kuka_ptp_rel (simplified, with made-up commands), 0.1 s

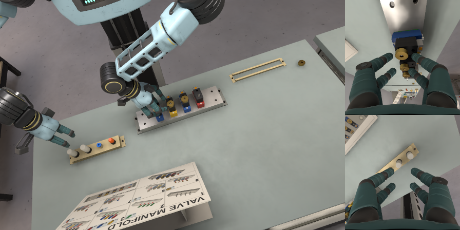R joints 45 69 -54 116 -107 90 -10, 413 -300 170, 0 0 -100, -61 -79 0, 33, tips 18 -24 131, 19 25 131, -19 25 131, -19 -24 131. L joints 90 2 -117 92 -96 89 -97, 386 41 121, 7 43 -90, -99 15 -1, 37, tips 19 26 130, 19 -27 131, -19 -21 130, -19 21 130. Torso joints 844. Base. Camera 765 67 763, -45 1 -89, 29 95 -14

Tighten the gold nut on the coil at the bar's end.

L: PTP_REL {A1 -1.14, A2 0.57, A3 1.21, A4 -2.53, A5 2.84, A6 0.52, A7 6.17}
L: GRIP(35.6)
L: SET_thumb({thumb_x 0.0, thumb_y -0.1, thumb_z 1.1})
L: SET_ring({ring_x 0.0, ring_y 1.5, ring_z 0.6})
